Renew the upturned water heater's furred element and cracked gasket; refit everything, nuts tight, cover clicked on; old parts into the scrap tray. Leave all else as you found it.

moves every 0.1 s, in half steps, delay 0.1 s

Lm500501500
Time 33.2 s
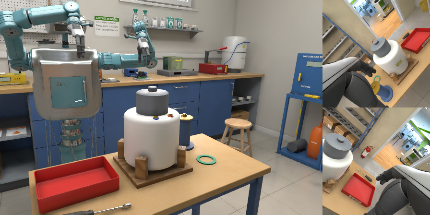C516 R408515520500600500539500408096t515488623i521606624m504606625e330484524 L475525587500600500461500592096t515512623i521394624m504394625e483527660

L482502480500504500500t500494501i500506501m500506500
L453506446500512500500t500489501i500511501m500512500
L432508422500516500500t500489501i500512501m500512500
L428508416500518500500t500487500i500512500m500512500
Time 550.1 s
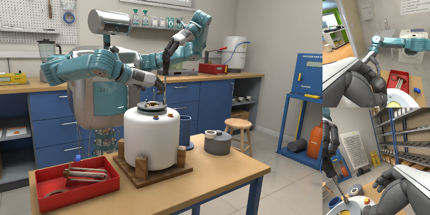C516 R492542460520557579597500476046t515516624i521577626m504577625e402529469 L507514494449584517532500595024t515474624i521434625m505435625e545508571

hold
L500500498500516500500t506451473i499534484m500519492
L498500496502544500500t505456478i499529487m502517493
L495500492502564500500t504462483i499525490m502515494
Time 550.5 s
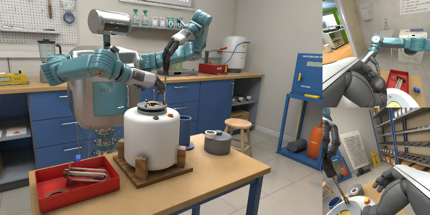C516 R492542460520557579597500476046t515516624i521577626m504577625e402529469 L507514494450584519535500594024t515474624i521434625m502435625e545508570

L495500490500568500500t505457479i499529487m502517493
L496500496500556500500t506450472i499534483m501519491
L496500500500530500500t507449470i498535482m501520490
hold
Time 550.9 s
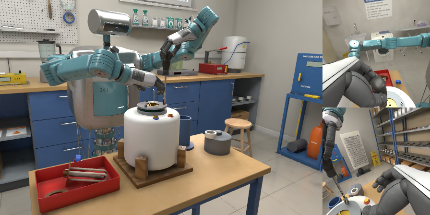C516 R492542460520557579597500476046t515516624i521577626m504577625e402529469 L507514493462584539572500570025t515474624i520434625m504435625e531506551

Lt506453475i499532485m501518492
Lt505457479i498529487m501517493
hold
Lt504461483i498525490m501515494
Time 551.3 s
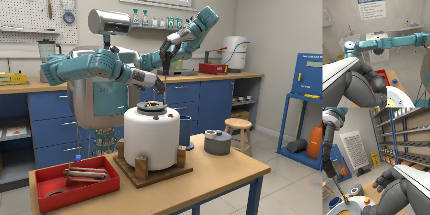C516 R492542460520557579597500476046t515516624i521577626m504577625e402529469 L507514494464584540575500567024t515474624i522434625m504435625e529505550

Lt501477493i498515495m500509497
Lt500498500i500502500m500501500
Lt500501500i501499500m500499500
Li501498500m500498500
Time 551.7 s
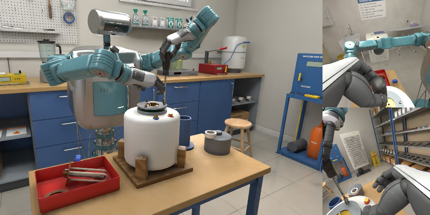C516 R492542460520557579597500476046t515516624i521577626m504577625e402529469 L506514493464584540575500567026t515476624i521434625m504434625e529505550

Lt500500499m500498499
Lt500501500i500498500m500498500
Lt500507500i500492500m500492500
hold
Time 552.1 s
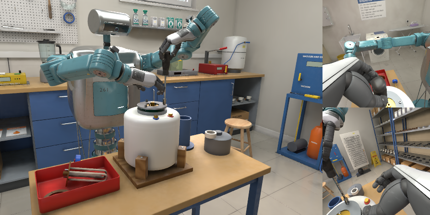C516 R492542460520557579597500476046t515516624i521577626m504577625e402529469 L506514493464584540574500567031t515477624i522431625m504432625e529505550

Lt501504500i500495500m500495500
Lt501500500i499500500m500499500
L502500500500488500500
Re500502500 L502500502500462500500t500498500e552506559
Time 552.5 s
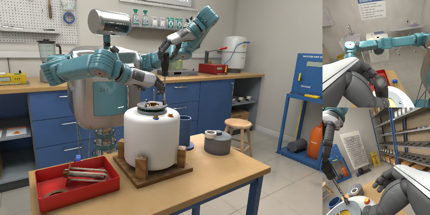C516 R492542460520557579597500476046t515516624i521577626m504577625e402529469 L506514493464584540574500567043t515483624i522425625m504425625e529505550

L505502506500442500500
L505502510500428500500
L503502508500416500500e559502615
L501500508498410500500e543488618
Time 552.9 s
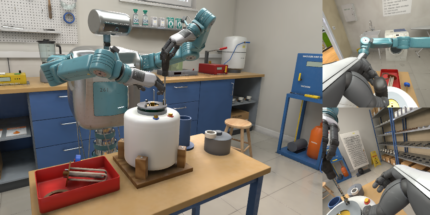C516 R492542460520557579597500476046t515516624i521577626m504577625e402529469 L507514494452584525545499589040t515481624i521426625m504425625e542507565

L501500510498408500500e526478606
L499502510498408502500e510470587
L497502508498410502500
L495502509500410502500
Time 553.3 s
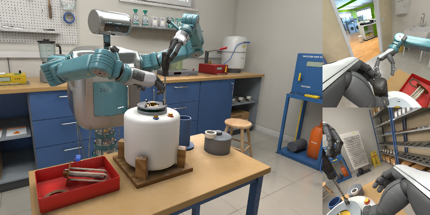C516 R492542460520557579597500476046t515516624i521577626m504577625e402529469 L507514494447584490481500598040t515481624i521426625m504425625e549503587

L495500507500408500500
L492502505500408500500
L492502505498410500500t500499500i500501500m500501500e452428464
L496500502498434500500t500495500i500505500m500505500
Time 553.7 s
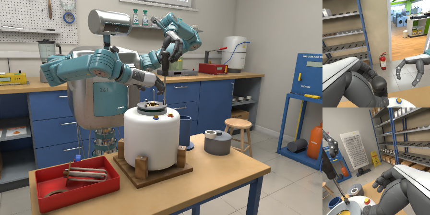C516 R492542460520557579597500476046t515516624i521577626m504577625e402530469 L506515495464584460425500566040t515481624i521426625m504425625e544492590

L500498500500468500500
Li500505500m500505500
L502500500500500500500t500496500i500505500m500505500
Lt500496500i500505500m500505500
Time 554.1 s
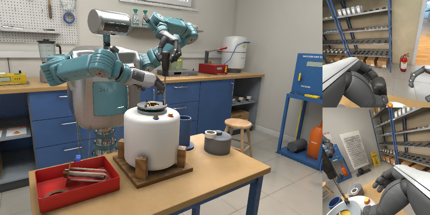C516 R492542460520557579597500476046t515516624i521577626m504577625e402529469 L507515494478584450409500541031t515476624i521431625m504430625e539485586

Lt500496500i500505500m500505500
Lt500501500i500506500m500501500
Lt501485496i500509497m500505498
Lt504464485i499522491m501512495
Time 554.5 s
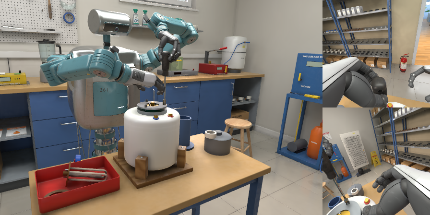C516 R492542460520557579597500476046t515516624i521577626m504577625e402529469 L506515494478584450409501541026t515476625i521436626m504434626e539485586

Lt507447470i499532483m501518491
L500498500t507448469i499533482m501518491
L500494500t507448469i499535481m500520491
L500492500500516500500
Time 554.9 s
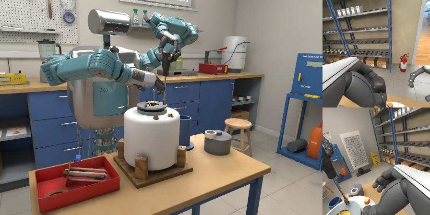C516 R492542460520557579597500476046t515516624i521577626m504577625e402529469 L507515494478584450409501541021t515472624i521436625m504435625e539485586

L502494498500536500500m501520491
L506498497500552502500
L506498497500558502500
L504498498500544500500
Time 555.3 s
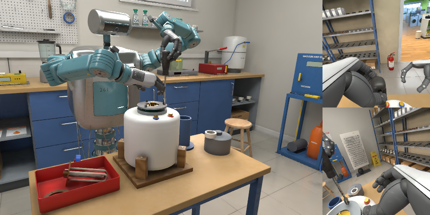C516 R492542460520557579597500476046t515516624i521577626m504577625e402529469 L507514494465584458424500565021t516472624i521437625m505435625e543490589

hold
hold
hold
hold
L502498500500526500500
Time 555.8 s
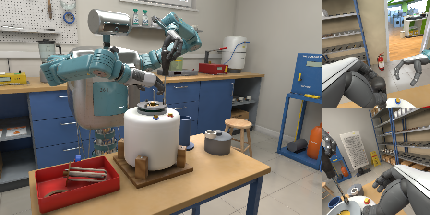C516 R492542460520557579597500476046t515516624i521577626m504577625e402529469 L507514494460584464433500575021t516472624i521437625m505435625e546495591

L504498496500552500500e512526503
L506498495500564500500
L504498496500564500500
L501498494500564500500
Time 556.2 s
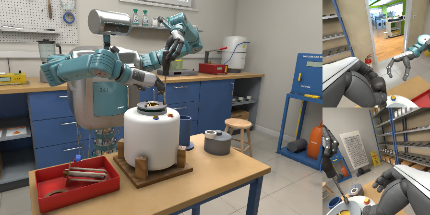C516 R492542460520557579597500476046t515516624i521577626m504577625e402530469 L507514494451584477458500591021t516472624i521437625m505435625e548499591

L499498494500560500500
L500498496498540500500
L500498500
hold
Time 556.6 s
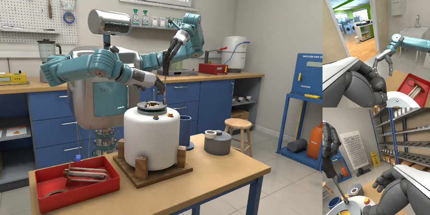C516 R492542460520557579597500475046t515516624i521577626m504577625e402529469 L507514494446584498496500600021t517473624i521437625m505436625e548505583

hold
hold
L500498498502526500500
L500498496502552500500
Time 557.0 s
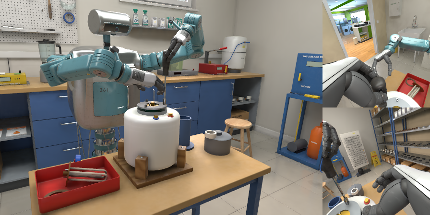C516 R492542460520557579597500476046t515516624i521577626m504577625e402529469 L507514494446584498497501600021t517473624i521437625m505436625e548505583

L499498492500564500500
L499498494500566500500e466498419
L498498496500566500500t504448468i499534482m500517493
L498496496502562500500
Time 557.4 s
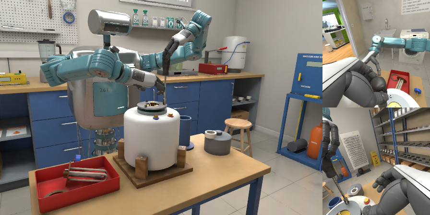C516 R492542460520557579597500476046t515516624i521577626m504577625e402530469 L507514493450584520537500593021t519473624i521437625m505437624e544507569

L498498498502540500500
hold
hold
hold
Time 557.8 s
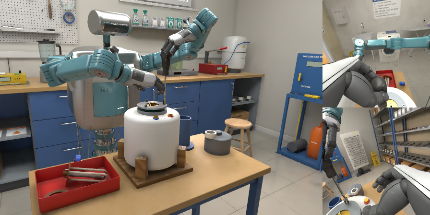C516 R492542460520557579597500476046t515516624i521577626m504577625e402530468 L506514493457584533562501579021t519473624i520437625m504438624e537506558

hold
L500498500502520498500
L500498498502538498500t502447467m501515493
L498498498502530500500
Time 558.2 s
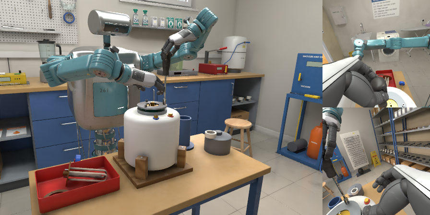C516 R492542460520557579597500476046t515516624i521577626m504577625e402530468 L507514493459584534565501576021t519473624i520437625m504438624e536506556

hold
L500498504502504498500
L500498502
Lt501447467
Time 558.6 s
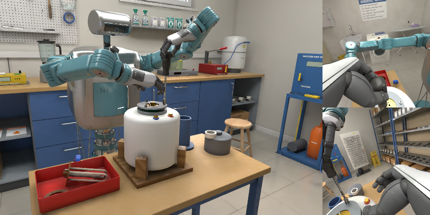C516 R492542460520557579597500476046t515516624i521577626m504577625e402530468 L507514493463584539574501567021t519473624i520437625m503438624e530505551

Lt498469488i500518493m501508497
Lt501500500i500501500m500501500
Lt500501500i500499500m500499500
Lt500501500i500498500m500498500
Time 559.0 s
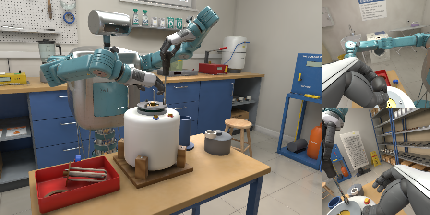C516 R492542460520557579597500476046t515516624i521577626m504577625e402530468 L507514493463584539574501567022t519475625i520437625m504438624e530505550

Lt499500499i500498500m500497500
Lt499501499i500498500m500497500
L500500500t498507499i500491500m500491500
Lt496507500i501489500m500490501
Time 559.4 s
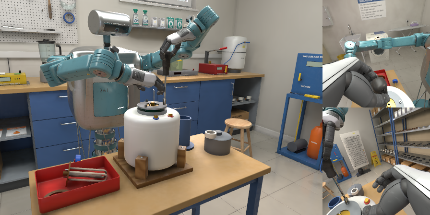C516 R492542460520557579597500476046t515516624i521577626m504577625e402530468 L507514493464584540574500567028t519477624i520434625m503435624e529505550

Lt497504500i501492500m501493501
Lt497500500i501498500
L498500500489512495500
L494500503471534487500
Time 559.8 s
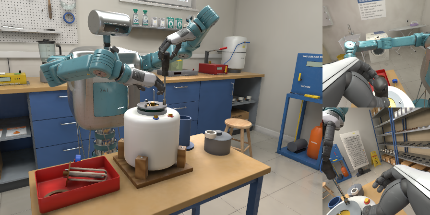C516 R492542460520557579597500476046t515516624i521577626m504577625e402530468 L507514493464584540575500567042t516482624i521424625m504426625e529505550

L492500505458550480500
L495500507454556478500
L495500509452556478500e509490515
L495502509452556478500e516492525
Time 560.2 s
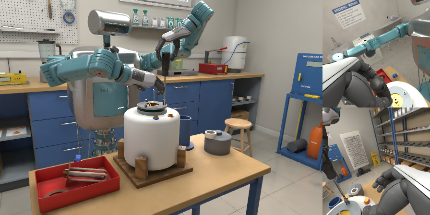C516 R492542460520557579597500476046t515516624i521577626m504577625e402530468 L506514494485596524592504540041t515481624i521425625m504426625e528503549

L497502506462544482500t500495500i500504500m500505500
L500502502481522490500
L500500498i500504500m500505500
Lt500496500i500504500m500505500
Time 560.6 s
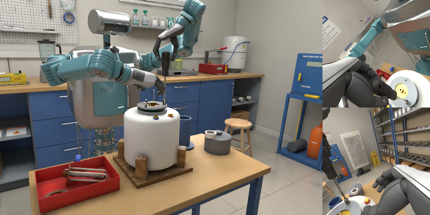C516 R492542460520557579597500476046t515516624i521577626m504577625e402529469 L506515494501600500600499510035t515478624i521428625m504429625e531502553

Li500504500m500505500
Lt500497500i500504500m500505500
L500500500t500502500i500499500m500505500
Lm500505500
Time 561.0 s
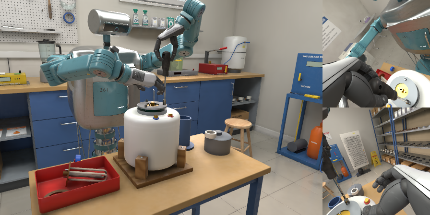C516 R492542460520557579597500476046t515516624i521577626m504577625e402529469 L506515494501600500600499510029t515476624i521431625m504434625e531502553

Lm500503500
Lt501486497i500509498m500503498
Lt502475493i499516496m500505497
Lt501482496i500511498m500503498
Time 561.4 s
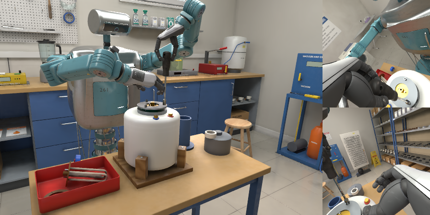C516 R492542460520557579597500476046t515516624i521577626m504577625e402529469 L506515494501600500600499510028t515477624i521431625m504438626e531502553

L500496500t501482496i499511497m500505498
L500488500t501480494i500514496m500506497
L500480500t502478494i499515496m500507497
L498478500t502477493i499516495m500508497
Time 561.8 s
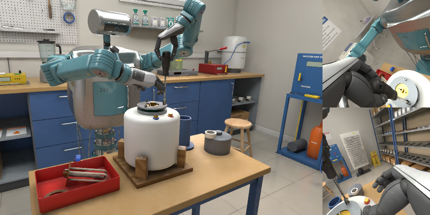C516 R492542460520557579597500476046t515516624i521577626m504577625e402529469 L506514494501600500600500510025t515474624i521432625m504437625e530501553

L498482500
Lt502474491i499519494m501509496
Lt503471489i500521493m501510496
Lt503468488i500523493m501511496
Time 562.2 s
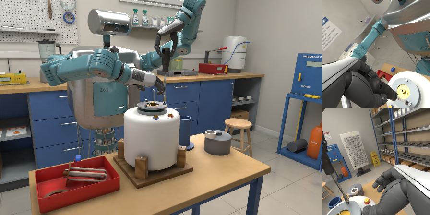C516 R492542460520557579597500476046t515516624i521577626m504577625e402529469 L506510494501600500600499510024t515474624i521432625m504438625e528499552

Li499522492
L498498498500494500500
L483496488500466500500t504468488i498522492
L466494477500436500500
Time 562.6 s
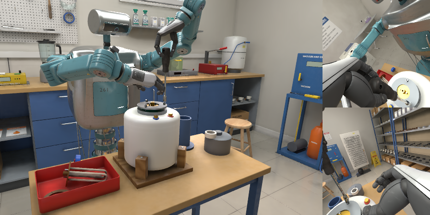C516 R492542460520557579597500476046t515516624i521577626m504577625e402529469 L506510494501600500599499511023t515474624i521433625m504438625e528499552

L455492472500420500500e526486540
R496498498496498498500 L453490470500416502500e516474537
R481490492478486496500 L453490470500416502500e505468532
R464480485455472492500 L453490470500416502500e492460525
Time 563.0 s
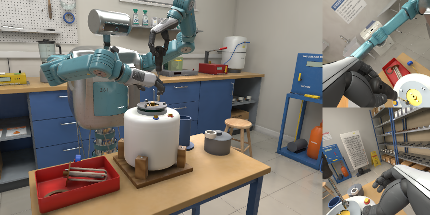C516 R492542460520558579597499476046t515516624i521577626m504577625e402529469 L498509488501600501581499559023t515474624i522433625m504438625e533497559

R456474484445464489500 L453490470498414500500
R452476484443462489500 L455492472498420500500
R452476484443464489500 L472494483498450500500
R454478486443464489500
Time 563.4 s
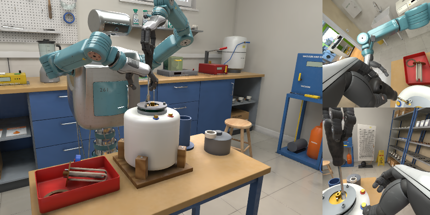C516 R483538456508582556599489501046t515516624i521577626m504577625e401522469 L488507483500600501533499594023t515474624i522433625m504438625e529488562

R454478486443464489500 L502500500500496502500
R454478486443464489500e455470490
R453480490445464487500 L498498500500500500500
R456482498446464485500 L498498500
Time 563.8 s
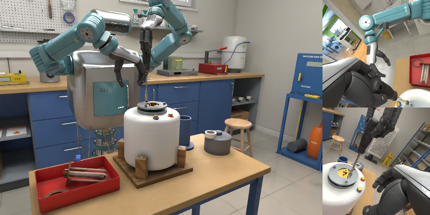C516 R473534451505598519594489532046t515516624i521577626m504577625e393516467 L487507482499600501524499597023t515474624i522433625m504438625e528486562

R465480507448464479500
R473480517451464475500
R483482528455462470500
R488484539458462464500
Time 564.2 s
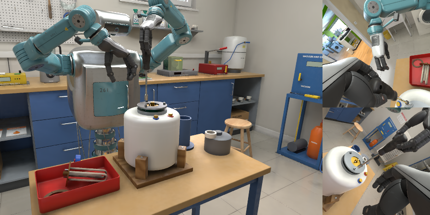C516 R465530451519597483581495559046t515516624i521577626m504577625e380516465 L487507482500600501525499597023t515474624i522433625m504438625e528486562

R494484547462462459500e440526498
R499484550466462457500
R501482552470460455500
R501486550473460452500
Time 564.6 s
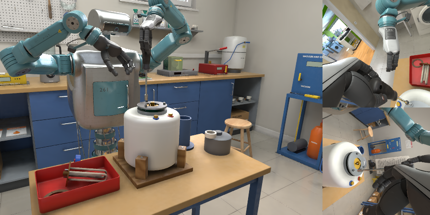C516 R465526460551579465560496580046t515516624i521577626m504577625e368521465 L487507482500600501525499597023t515474624i522433625m504438625e528486562

R501486548477462450500
R501486548479462448500
R503486548483460445500
R504488546485460445500 Lt505468488
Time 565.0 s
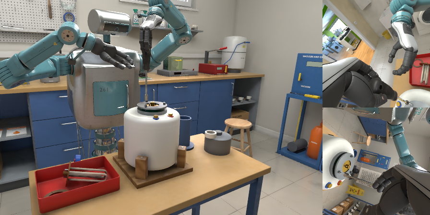C516 R467521471583548472534496594046t515516624i521577626m504577625e361533465 L487507482500600501525499597023t515474624i522433625m504438625e528486562

R506488544487460445500
R508488541489464447500e529578513
R504492526493476465500e523548508
hold
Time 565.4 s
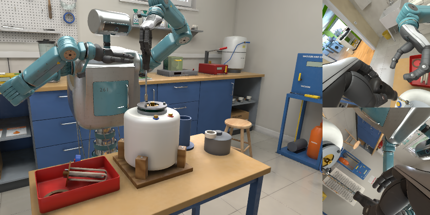C516 R469517481599509495505498600046t515516624i521577626m504577625e364550468 L487507482500600501525499597023t516474624i522433625m504439625e528486562

hold
R500500500
hold
R512502499
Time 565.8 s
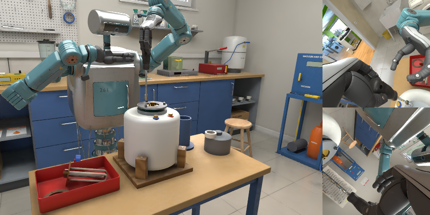C516 R469517482600503499501500600046t515516624i521577626m504577625e365552468 L487507482500600501525499597023t516474624i522433625m504439625e528486562

R532502499502500502500
R546502498
R550502497502500502500
R548502495502500502500
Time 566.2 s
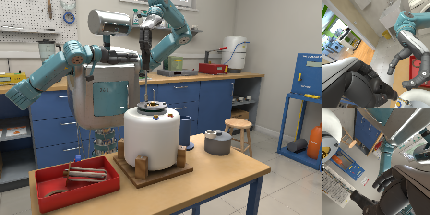C516 R475517482600504500500499600046t515516624i521577626m504577625e370552467 L487507482500600501525499597023t516474624i522433625m504439625e528486562

R548502497
R538502498502500500500
R520500500
R504500500
